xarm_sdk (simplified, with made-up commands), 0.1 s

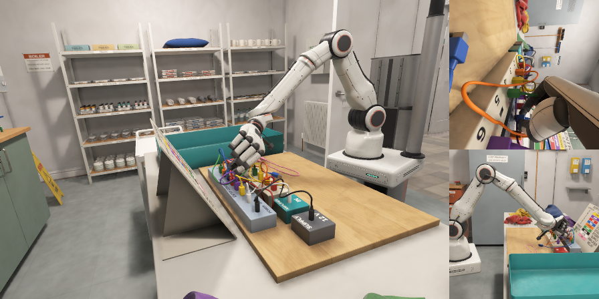R 767 -77 84, 80 -12 -59, 28 94 19, 0, tips 19 54 175, 23 82 178, 10 64 89, -14 61 80, -31 59 72. Base. Camera 1194 536 388, -53 -80 -29, -82 57 -6
arm.set_servo_cartesian([766.9, -77.0, 84.4, 162.0, 51.4, 149.0])
arm.set_gripper_position(0)
arm.move_thumb(18.8, 54.0, 175.2)
arm.move_index(23.1, 81.6, 178.3)
arm.move_middle(9.6, 64.4, 88.9)
arm.move_ring(-14.4, 60.9, 79.8)
arm.move_little(-31.1, 59.3, 72.3)
base.move(0.0, 0.0, 0.0)

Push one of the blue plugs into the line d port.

arm.set_servo_cartesian([766.8, -78.2, 76.4, 161.7, 51.3, 148.7])
arm.move_thumb(25.2, 88.7, 159.8)
arm.move_index(29.6, 44.5, 160.6)
arm.move_middle(9.5, 64.4, 88.7)
arm.move_ring(-14.9, 60.8, 78.9)
arm.move_little(-30.2, 59.0, 72.9)
base.move(-0.1, -0.1, 0.0)
